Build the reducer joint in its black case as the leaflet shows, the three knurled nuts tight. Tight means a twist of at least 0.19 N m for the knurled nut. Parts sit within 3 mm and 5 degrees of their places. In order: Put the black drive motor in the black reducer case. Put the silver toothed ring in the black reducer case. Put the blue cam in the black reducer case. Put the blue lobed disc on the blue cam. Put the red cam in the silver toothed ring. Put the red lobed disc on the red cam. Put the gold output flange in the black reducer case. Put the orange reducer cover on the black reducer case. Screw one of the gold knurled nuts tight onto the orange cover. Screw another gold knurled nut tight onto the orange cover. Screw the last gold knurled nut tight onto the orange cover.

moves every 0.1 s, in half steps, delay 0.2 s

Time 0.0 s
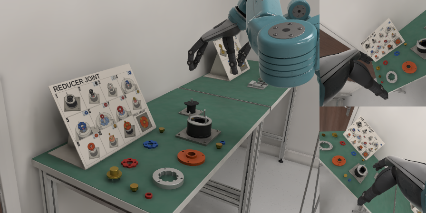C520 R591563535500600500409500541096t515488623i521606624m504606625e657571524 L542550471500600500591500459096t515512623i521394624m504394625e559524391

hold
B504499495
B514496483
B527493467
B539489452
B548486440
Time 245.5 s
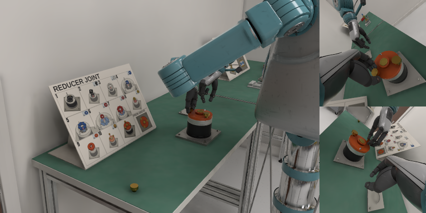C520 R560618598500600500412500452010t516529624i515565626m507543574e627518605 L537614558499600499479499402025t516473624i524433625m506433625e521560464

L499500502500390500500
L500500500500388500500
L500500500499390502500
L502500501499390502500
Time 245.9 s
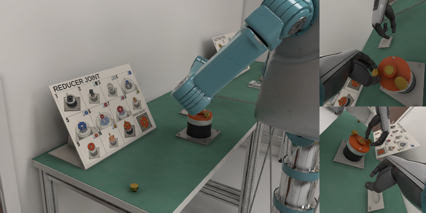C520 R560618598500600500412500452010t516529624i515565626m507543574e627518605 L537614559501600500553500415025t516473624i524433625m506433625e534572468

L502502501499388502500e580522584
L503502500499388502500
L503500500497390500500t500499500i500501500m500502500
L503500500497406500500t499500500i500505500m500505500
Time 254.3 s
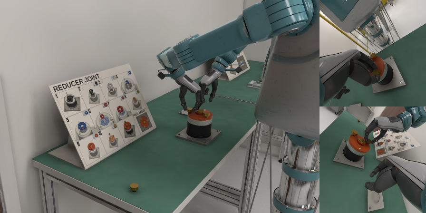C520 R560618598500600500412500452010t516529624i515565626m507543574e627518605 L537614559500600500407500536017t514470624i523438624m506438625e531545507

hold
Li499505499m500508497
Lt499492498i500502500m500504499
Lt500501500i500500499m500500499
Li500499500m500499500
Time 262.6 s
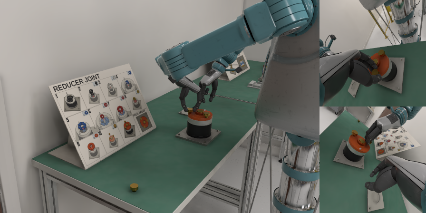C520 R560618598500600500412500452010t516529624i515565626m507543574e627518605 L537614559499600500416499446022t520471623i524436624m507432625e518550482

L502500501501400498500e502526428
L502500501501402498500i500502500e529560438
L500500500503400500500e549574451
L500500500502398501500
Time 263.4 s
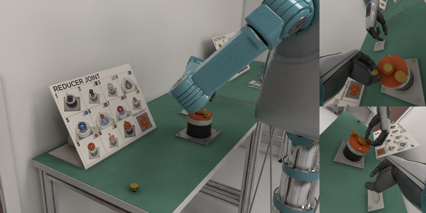C520 R560618598500600500412500452010t516529624i515565626m507543574e627518605 L537614559500600500529500404021t521471624i524437624m507432625e529568464

L500504500t495503501i500496501m500506500
Lt498499500i500501500m500501500
L500504500500508500500t501484495i499508498m499506497
L500502500500522500500t503472490i498514496m499511495
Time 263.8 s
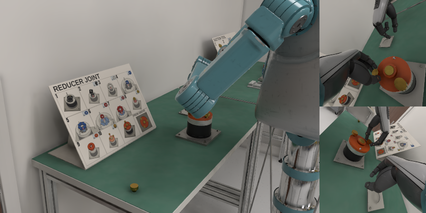C520 R560618598500600500412500452010t516529624i515565626m507543574e627518605 L537614559500600500538500408023t516472625i524433626m507437626e531570465

L500500500500534500500t502480493i499508497m499508496
L499500502500536500500t502479493i499508497m500509496
L499500502501532498500t502476491i499510497m500511496
L502498501501528498500t501473489i499513496m500512495
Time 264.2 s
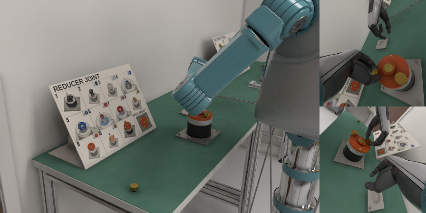C520 R560618598500600500412500452010t516529624i515565626m507543574e627518605 L537615559499600500519500402016t518469624i523436625m506438624e527567463

L502500501500524500500t500469486i498514495m499513494
L503500502500522500500t499467484i498516494m499514493
L503500502500520500500t499465483i497517494m499514493
L503498502500520500500
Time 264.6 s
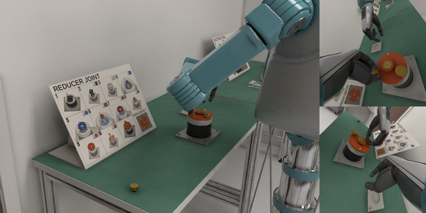C520 R560618598500600500412500452010t516529624i515565626m507543574e627518605 L536615559499600500499500400014t521467624i524436625m505440624e524563463

L503498502500520500500t498466484
L503500502501520498500
L503500502501520498500t496466484i499519493
L503500502498520499500
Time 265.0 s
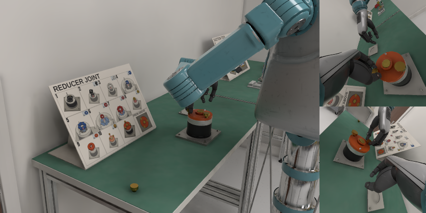C520 R560618598500600500412500452010t516529624i515565626m507543574e627518605 L536615559499600500487500401014t523467624i522436625m505441624e522561464

L504500501498520499500t494467483m501512494
L504498501500520500500
L504498501500520500500t492467484i497518493
L506498502500520500500
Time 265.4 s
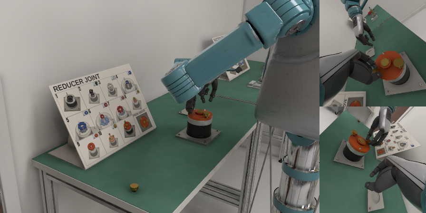C520 R560618598500600500412500452010t516529624i515565626m507543574e627518605 L536615559500600500474500404012t524466623i525436625m505441624e520559465

L506498502500520500500
L506498502500522500500t490468484
L506498502498522499500
L506498502498522499500t489468484m501511495
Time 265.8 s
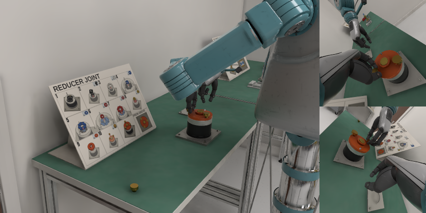C520 R560618598500600500412500452010t516529624i515565626m507543574e627518605 L536615559499600500461500408012t524466623i525436625m505441624e520558467

L506498499500518500500
Lt488468484
hold
Lt487468484
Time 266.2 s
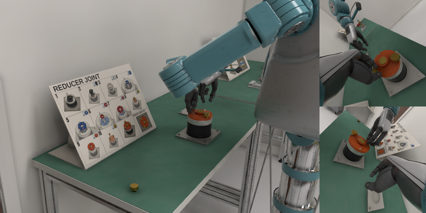C520 R560618598500600500412500452010t516529624i515565626m507543574e627518605 L536615559499600500452500412012t524466623i525436625m506441624e519557468

hold
Lt491470486i496516494m500510495
Lt495487496i498508498m500505498
Lt500501500i501500500m501500500
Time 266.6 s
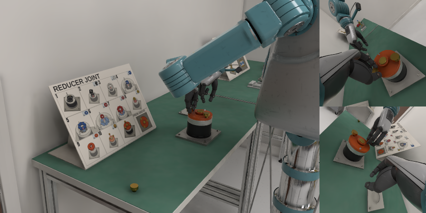C520 R560618598500600500412500452010t516529624i515565626m507543574e627518605 L536615559499600500452500412013t524466623i524436625m505441624e519557468

Li501499500m501499500
L506500499t499501500i500499500m500498500
Lt498501500i500498500m500497500
Lt498503500i500497500m500495500
Lt494506500i499496500m501494500
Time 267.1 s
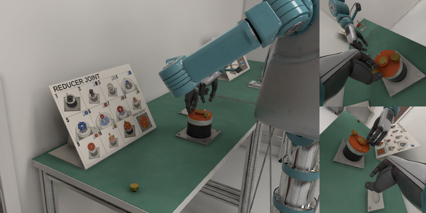C520 R560618598500600500412500452010t516529624i515565626m507543574e627518605 L536615559499600500451500413017t526469624i525434625m505439624e519557469

Lt492506501i499499500m501494501
L500500500t493503501m501497501
hold
L500500500500488500500t498500500
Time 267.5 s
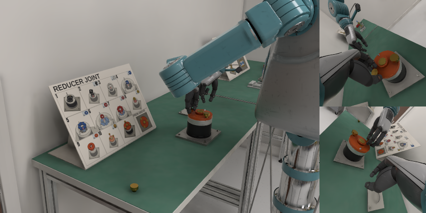C520 R560618598500600500412500452010t516529624i515565626m507543574e627518605 L537615559499600500451500413028t519474624i524431625m506432625e519557469

L500500500500470500500
L500500500500450500500
L500500500500432500500t499500500
L500500500500420500500
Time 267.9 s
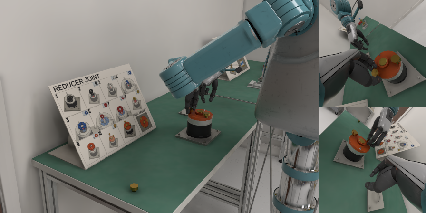C520 R560618598500600500412500452010t516529624i515565626m507543574e627518605 L537615559499600500464500407028t516475625i524432625m506432625e520558466

L502500501503418500500t499499500i499501500m500501500
L500500500502428501500t500495500i499505500m500505500
L500498500500444500500t500495500i500505500
L500500500500466500500t500495500i500505500m500505500
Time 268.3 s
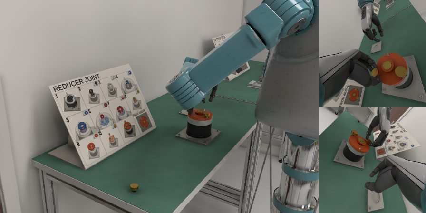C520 R560618598500600500412500452010t516529624i515565626m507543574e627518605 L537615559500600500519500402027t515474625i524432625m506432625e528567464

Lt500500499i500505500m500505500
L500500500499510502500t501496499i500502499m500502499
L500500500499526502500t502481494i499507497m499507496
L500500500500534500500t504468487i498514494m499513493
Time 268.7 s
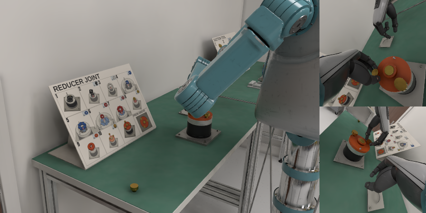C520 R560618598500600500412500452010t516529624i515565626m507543574e627518605 L537615559500600500538500407020t515472624i524437626m507437626e530569464

L500500500501536498500t504462482i497518493m499516492
L502500501500532500500t503464483
L502498501500528500500
L502498501500524500500
